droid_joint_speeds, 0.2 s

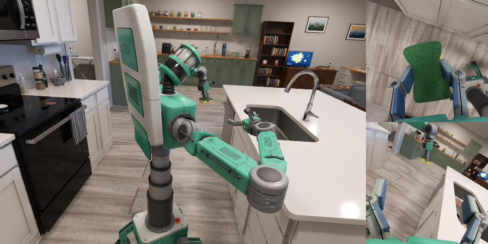R joints 156 91 28 139 -14 -26 91, 357 -214 238, 28 96 -7, 93 -25 26, 116. L joints 121 58 69 107 94 79 47, 536 360 152, 31 0 -95, 0 -100 0, 42. Torso joints 302. Base. Camera -389 -956 624, 45 81 -39, 88 -47 4

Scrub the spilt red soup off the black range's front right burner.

[-0.01, 0.03, 0.00, -0.03, -0.01, -0.05, -0.01, 0.00, 0.00, -0.04, 0.00, -0.01, 0.00, 0.01, 0.02, 0.65, 0.000, -0.077, 0.293, 0.59]
